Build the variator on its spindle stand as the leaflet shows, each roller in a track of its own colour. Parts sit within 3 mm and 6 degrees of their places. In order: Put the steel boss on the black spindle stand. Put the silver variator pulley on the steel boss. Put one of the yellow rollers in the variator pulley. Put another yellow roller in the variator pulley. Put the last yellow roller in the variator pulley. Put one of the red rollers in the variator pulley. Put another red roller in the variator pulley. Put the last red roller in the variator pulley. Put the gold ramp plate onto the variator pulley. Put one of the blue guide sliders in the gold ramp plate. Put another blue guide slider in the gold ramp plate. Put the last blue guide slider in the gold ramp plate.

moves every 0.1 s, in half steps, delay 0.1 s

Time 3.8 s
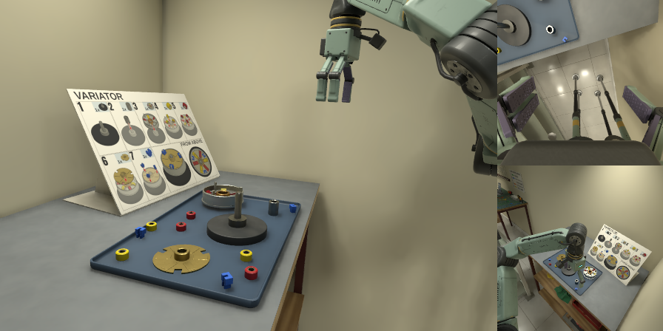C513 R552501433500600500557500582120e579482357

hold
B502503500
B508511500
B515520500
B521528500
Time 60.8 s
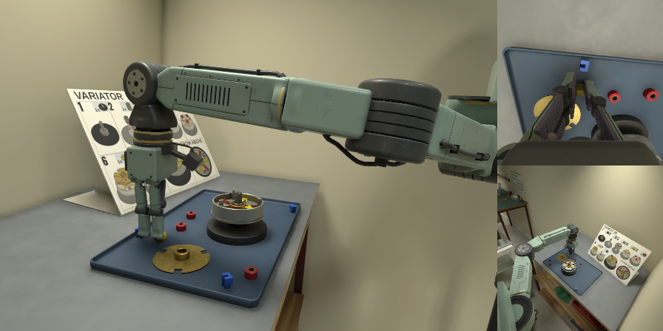C513 R463559385500600500522500598013e545506349

R500500500500500500495
R500500500500500500504
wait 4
R502482501500504500500
R504462502499514502500
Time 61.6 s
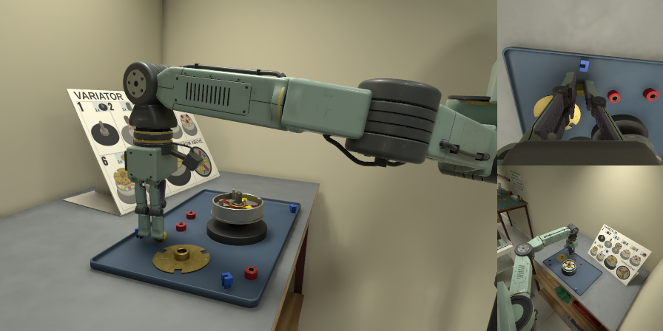C513 R463559385500600500522500598013e545505349

R511446505501542503500e511472496
R522440510501570503500e515472491
R532446512503588503500e521480481
R540458513503596503500e524492475
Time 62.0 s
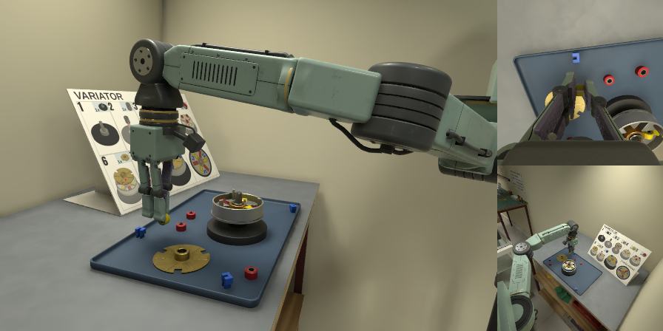C513 R466548387498600501556500583013e549500347

R546470516504596502500e521498477
R548476519504598500500e521506477
R548480519506598501500e519510478
R550484520506598501500e515514480
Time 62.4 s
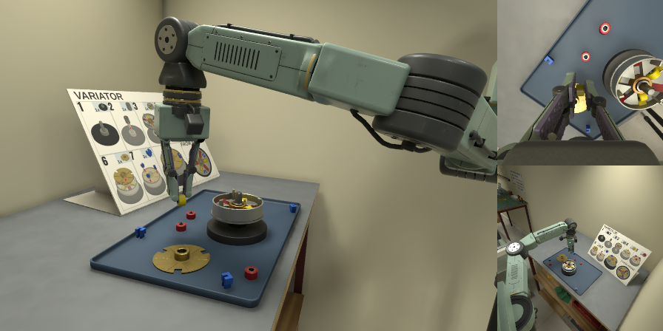C513 R476541390498600505597501525013e553501342

R550486520505598498500e515498487
R548488519503600497500e511486494
R547492518503598497500e512478497
R542498518506596496500e507484499
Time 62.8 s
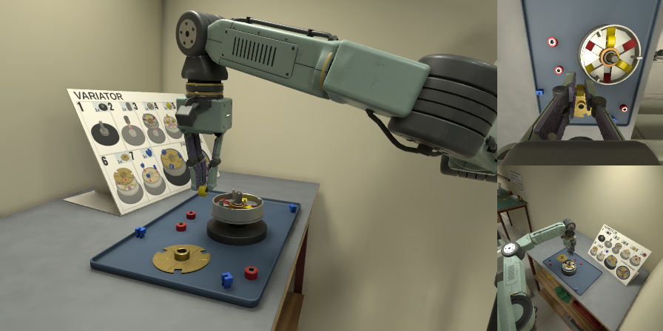C513 R486538394504600508589500454013e556499339

R535502515504594495500e501488503
R529506513502588495500e499484506
R519512511502566496500e498492505
R510516507501542498500e497506501
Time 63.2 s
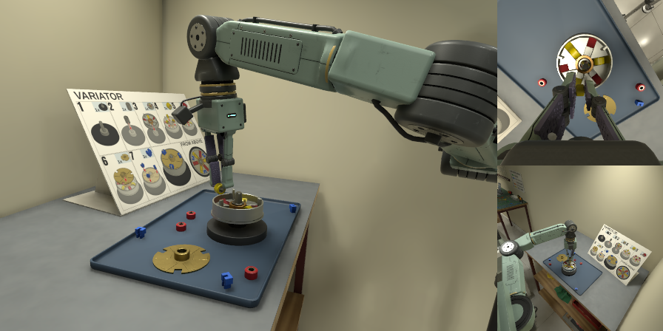C513 R494539397512599505542500409013e556496340

R504512502501520498500
hold
hold
R500504500500500500500
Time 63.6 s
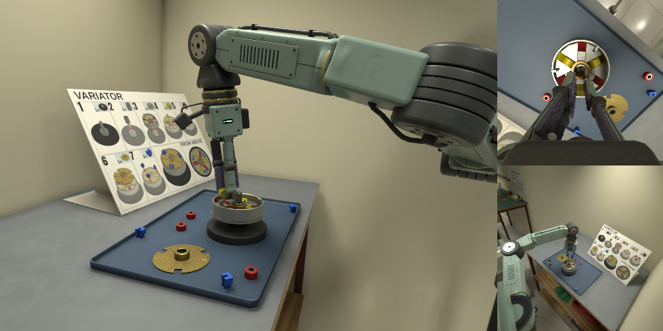C513 R494541398513599504530500404013e556498340

R500508500500502500500
R500514500
R500518500
R500520500
